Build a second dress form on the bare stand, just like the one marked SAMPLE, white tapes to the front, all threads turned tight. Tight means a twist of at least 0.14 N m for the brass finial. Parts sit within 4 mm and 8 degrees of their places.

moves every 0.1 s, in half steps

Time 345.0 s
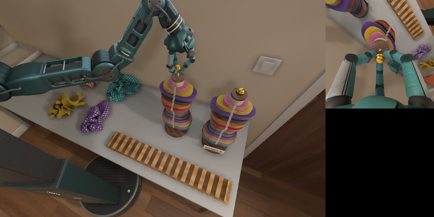C554 R507600369500600500402500519021t500482652i517510652m483510652e442585359

hold
hold
hold
hold
hold
hold
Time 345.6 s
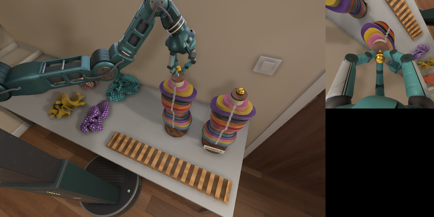C554 R507600368498600500402498519021t500482652i517510652m483510652e442585359

R499502498
R498504496499500498500
R498510496
R499514498499500498500
R499516498499500498500
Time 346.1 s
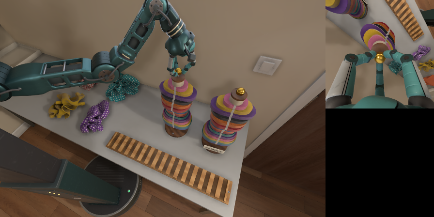C554 R507603367499600499402500519021t500482652i517510652m483510652e442587359

R500516500
R500512500
R500508500
hold
hold
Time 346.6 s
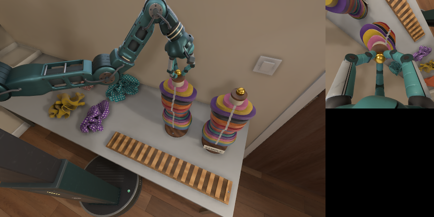C554 R507605367500600499402500519021t500482652i516510652m483510652e441590359

R499504498498508501500
R499504498498516501500
R501502497500528500500
R501502497500536500500
R500502500500540500500
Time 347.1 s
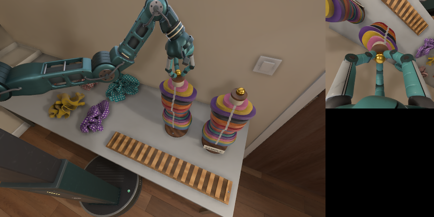C554 R507605367500600499408500539021t500482652i516509652m483510652e441588360

R500502500498542501500
R502504499498542501500
R502502499498540501500
R500502500500540500500
R502502499500540500500
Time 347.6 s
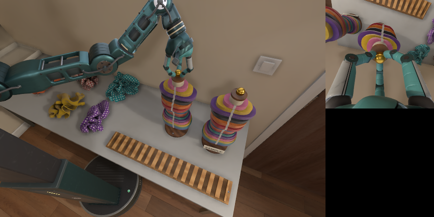C554 R507605367499600499427500569021t500482652i517510652m483510652e441582363

R502504499500540500500
R500502500498540501500
R502502499498532501500
R502504499498524501500
hold
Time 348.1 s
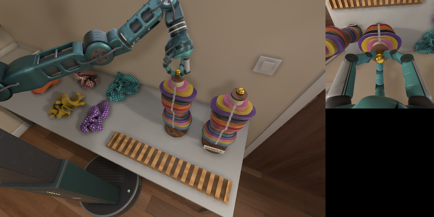C554 R507605367499600499449501586021t500482652i517510652m483510652e440571364

hold
R501502497500500500500
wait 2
Rt500509496i488493494m513492494
Rt500503499i496498498m504497498
Rt500499500i501500500m499500500
Rt500499500
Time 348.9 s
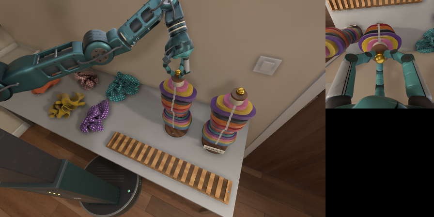C554 R507605367499600499450501587024t500481652i518510652m482510652e440571364

Rt500498500i501501500m499501500
Rt500498500i502501500m499501500
R500502500t500494500i505503500m496503500
Rt500489500i510506500m490506500
Rt500484500i513508500m486508500
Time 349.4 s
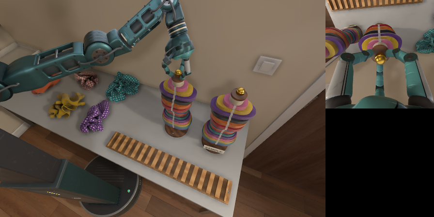C554 R507605367499600499450501586041t500472652i525514652m475514653e440572364

Rm489506500
hold
Rm498501500
R501500502499498498500
R503504516493492495500
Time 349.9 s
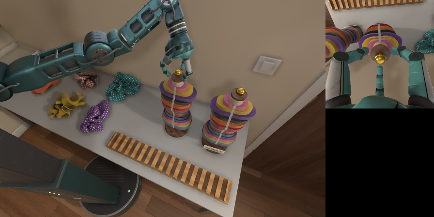C554 R507605367500600498449502586060t500462652i533519652m467519653e440572364

R506508530487486491500
R504510540482480486500
R499512538481476485500
R492512533480474483500
R484510521481478485500
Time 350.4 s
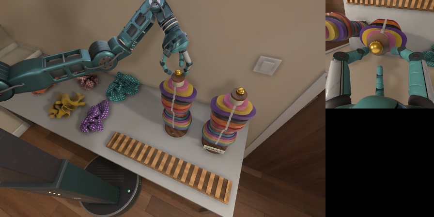C554 R508608376514598484435521573060t500462652i533519652m467519653e437586373

R483506502488486490500
R484502486
R475500477500498500500
R464500477501498502500
R454500483499498503500
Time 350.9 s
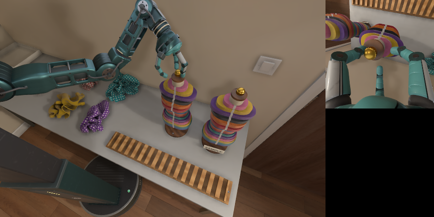C554 R503608373518597482432526568064t500456653i533519652m467519653e434599373

R446498491t500507499
R451498504t500510499
R463498516500498500500t500511499
R486500522t500507499
R509502522t500500499
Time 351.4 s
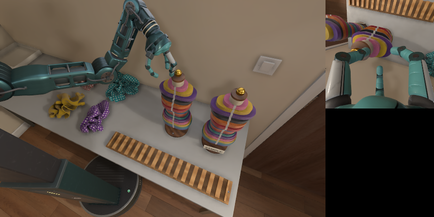C554 R494608374518597481431526567058t500465652i533519652m467519653e431605375

R528502520501498502500t500497500
R536500518
R543500515t500493502
R548502507500496500500t500490503
R547504495t500489503
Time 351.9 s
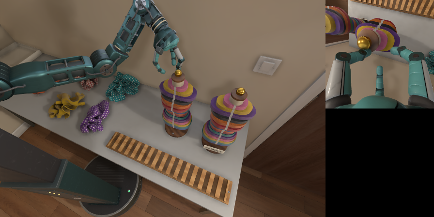C554 R501608379518597482429526566056t500468651i533519652m467519653e433597376

R537504484500498500500t500488502
R514500478502498499500t500497500
R489496478t500502499
R472498478
R463500480499498498500t500503500
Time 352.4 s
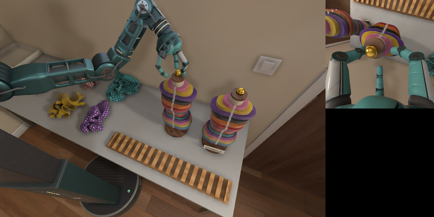C554 R503608373519597482428526565064t500456653i533519652m467519653e434598373

R457502481498498501500
R452498488501498502500t500509499
R452498501501498502500t500511498
R461498515t500512498
R483500524498498501500t500508498
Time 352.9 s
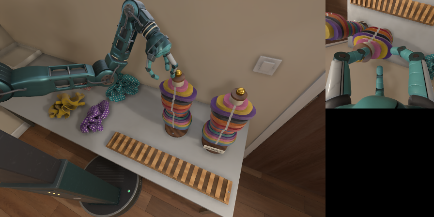C554 R493608372519597483427526563058t500465652i533519652m467519653e431606373

R505502524498498501500t500499500
R526502521
R536500518500498500500t500496501
R541500515
R547502510502496499500t500490503
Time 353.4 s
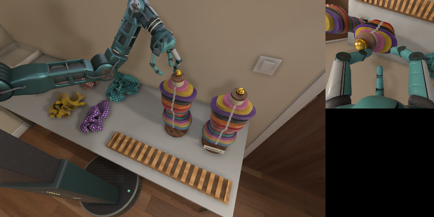C554 R498608377519597482426526562055t500469651i533519652m467519653e432601376

R547504499t500489503
R538502486t500488502
R514498480500498500500t500498500
R492498475t500502499
R473498477500496500500
